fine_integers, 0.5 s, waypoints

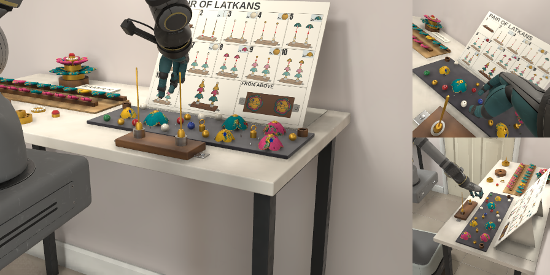R 518 -60 104, 4 31 -95, 100 -6 2, 17, tips 13 19 104, 13 59 105, 6 37 62. Camera -422 -512 344, 88 35 -31, 36 -93 0
51802,-5951,10425,-21205,-20026,-3582,1663,1269,1904,10444,1261,5946,10534,572,3707,6173

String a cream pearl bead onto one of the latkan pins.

65326,-10213,4659,-18112,-22286,-2573,1659,1282,1881,10446,1249,5951,10535,570,3714,6190
